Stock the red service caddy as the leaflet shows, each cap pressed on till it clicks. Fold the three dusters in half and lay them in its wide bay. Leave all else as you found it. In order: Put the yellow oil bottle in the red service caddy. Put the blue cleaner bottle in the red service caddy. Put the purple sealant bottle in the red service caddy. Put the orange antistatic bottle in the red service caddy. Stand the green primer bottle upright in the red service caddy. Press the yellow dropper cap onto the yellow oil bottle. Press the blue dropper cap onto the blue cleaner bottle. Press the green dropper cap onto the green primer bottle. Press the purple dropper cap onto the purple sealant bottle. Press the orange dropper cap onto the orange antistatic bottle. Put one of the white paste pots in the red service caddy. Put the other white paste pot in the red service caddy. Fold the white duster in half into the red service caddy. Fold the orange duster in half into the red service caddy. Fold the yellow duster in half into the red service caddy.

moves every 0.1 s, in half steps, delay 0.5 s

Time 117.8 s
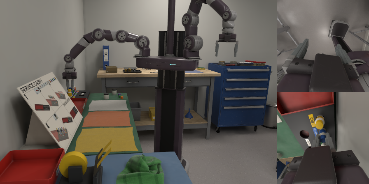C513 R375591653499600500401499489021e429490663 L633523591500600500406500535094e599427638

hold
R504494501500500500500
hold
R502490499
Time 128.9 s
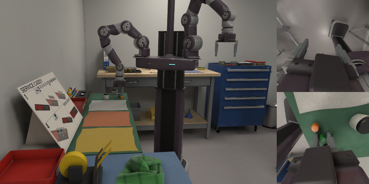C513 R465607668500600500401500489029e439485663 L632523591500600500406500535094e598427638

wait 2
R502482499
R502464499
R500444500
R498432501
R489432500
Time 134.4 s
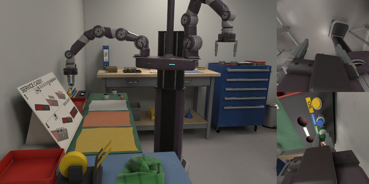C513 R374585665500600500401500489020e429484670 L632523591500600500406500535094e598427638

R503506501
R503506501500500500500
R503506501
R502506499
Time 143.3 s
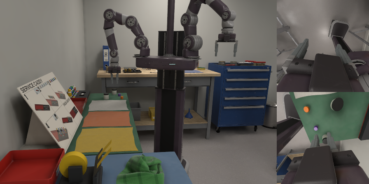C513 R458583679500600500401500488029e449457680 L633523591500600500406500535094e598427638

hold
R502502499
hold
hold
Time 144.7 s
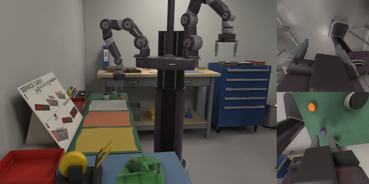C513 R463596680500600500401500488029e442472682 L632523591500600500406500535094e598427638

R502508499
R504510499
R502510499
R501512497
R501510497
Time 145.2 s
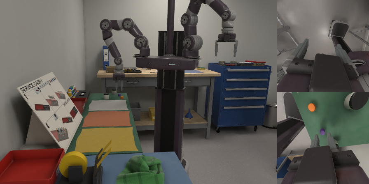C513 R463597680500600500401500488029e442473682 L633523591500600500406500535094e598427638

R502510499
R500510500
R500512500
R500510500
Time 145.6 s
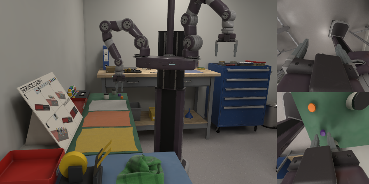C513 R463599680500600500401500488029e441476681 L632523591500600500406500535094e598427638

R502510499
R502510499
R500512500
R500510500
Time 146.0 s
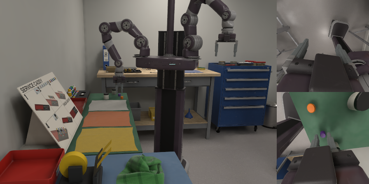C513 R463602679500600500401500488029e440479681 L632523591500600500406500535094e598427638

R500510500
R500510500
R502510499
R502506499
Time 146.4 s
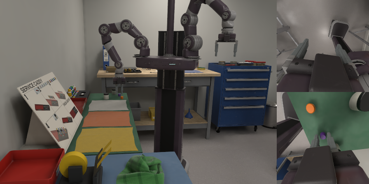C513 R464604679500600500401500488029e439481681 L632523591500600500406500535094e598427638

hold
R500500500
hold
hold
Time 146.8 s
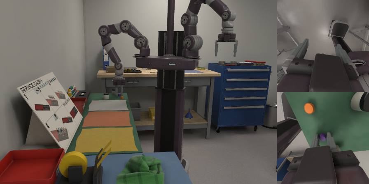C513 R464607679500600500401500488029e439484681 L632523591500600500406500535094e598427638

hold
R500498500500500500471
hold
hold
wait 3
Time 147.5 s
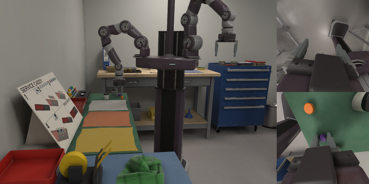C513 R464607679500600500401500488029e439485681 L632523591500600500406500535094e598427638

R502482499 Le496512506
R502464499
R502444499497502499500
R500432500
R492434501
R478442499500500500500
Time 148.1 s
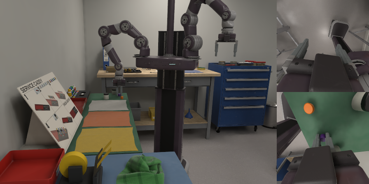C513 R464607680500600500401500488020e439483681 L632523591500600500406500535094e598428638

R459456498
R444468499
R432478499
R427482499
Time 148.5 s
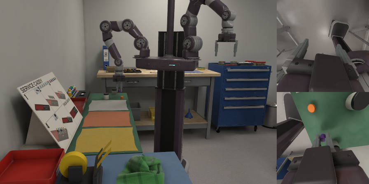C513 R463595680500600499401500489020e444469682 L632523591500600500406500535094e598429639

R427484497
R428484496e483488494 Le500502500
R440486499e471488496 Le500504500
R457490499e471492498 Le500504500
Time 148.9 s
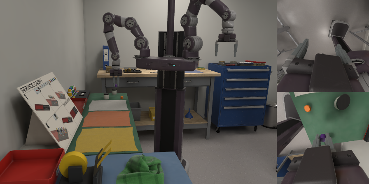C513 R454587679500600499401500489020e448459680 L633523591500600500406500535094e598429639

R478496499e487496500
Re498498501
hold
hold
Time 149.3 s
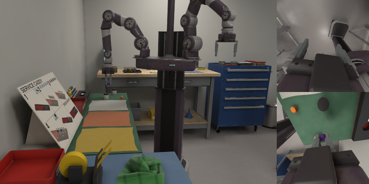C513 R439583679500600499401500489020e445456679 L633523591500600500406500535094e598429639

hold
hold
hold
hold
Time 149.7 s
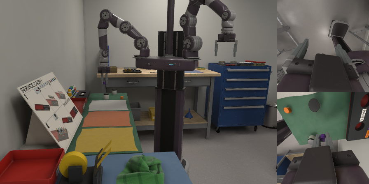C513 R435583679500600499401500489020e443456679 L632523591500600500406500535094e598429639

hold
hold
R478494499503500501500
R454488498
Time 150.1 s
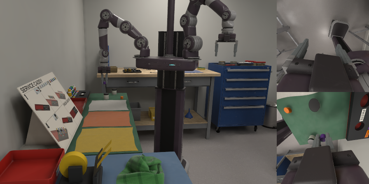C513 R435583679500600499401500489020e443456679 L632523591500600500406500535094e598429639

R444486497e496496495 Le501496497
R445484497e504500501
R451486494
R445480497
R438484499
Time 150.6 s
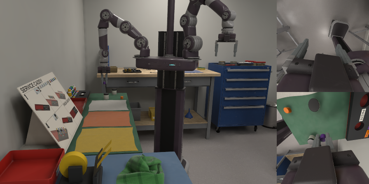C513 R432582679499600501401499489020e442455678 L633523591500600500406500535094e598429638

R429484498
R428488496
R428492496
R427494497
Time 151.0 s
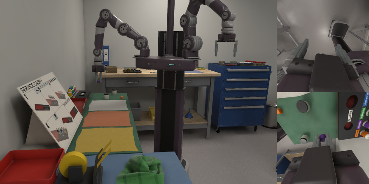C513 R421579679500600500401500489020e442455678 L632523591500600500406500535094e598429639

R428496496
R428498496
R428500496
R427500497
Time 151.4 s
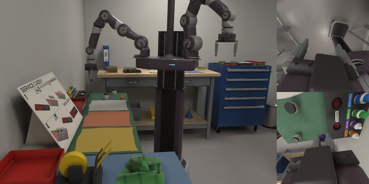C513 R406577678500600500401500489020e440459678 L632523591500600500406500535094e598429639

R428500496
R433502497
R446516498
R461528499
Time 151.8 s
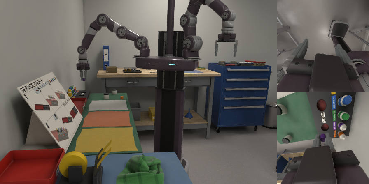C513 R391576678500600500401500489020e435467677 L632523591500600500406500535094e598429639

R480530499
R494524500
hold
hold
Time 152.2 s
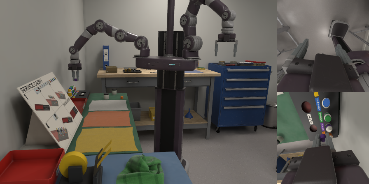C513 R376577677501600500401501489020e431478677 L632523591500600500406500535094e598429639

hold
hold
R502500499
hold
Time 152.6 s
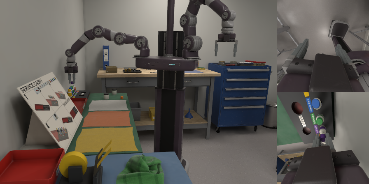C513 R372583677500600500401500489020e429485677 L632523591500600500406500535094e598429639

hold
R503500501
R503504501
R504506499499498498500
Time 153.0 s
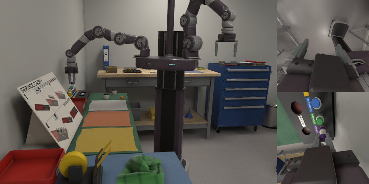C513 R372583677500600500401500489020e429485677 L632523591500600500406500535094e598429639

R504506499
R502506499500500500500
R502508499
R502508499
R502506499
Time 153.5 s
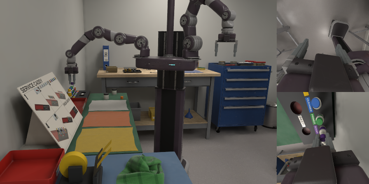C513 R372584677500600500401500489020e428486677 L632523591500600500406500535094e598429639

R503506501
R503508501
R503508501
R502506499
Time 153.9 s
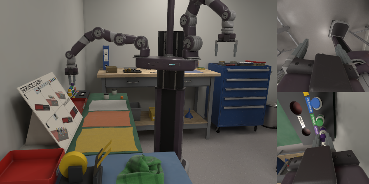C513 R373586677501600500401501489020e428487677 L632523591500600500406500535094e598429639

R502506499
R502506499
R502508499
R502498499
